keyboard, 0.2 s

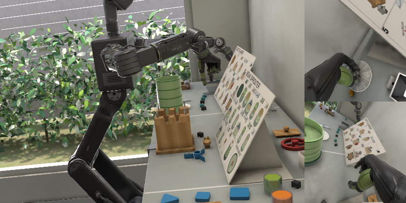R 187 370 1619, 0 100 1, 56 0 83, 29, tips 15 16 124, 15 78 125, 6 43 74, -10 40 66, -21 39 60. L 430 511 2224, 0 100 0, -84 0 55, 10, tips 15 -32 124, 24 -54 125, 6 -59 124, -10 -40 59, -21 -39 54. Base. Camera 583, -3 26 97, 99 13 0

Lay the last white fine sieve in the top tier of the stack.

L> a36 r28 w1 x10 thumb 1 -3 -1 index 0 1 0 middle 1 1 -1 ring 0 -1 -2 little 0 -1 -1
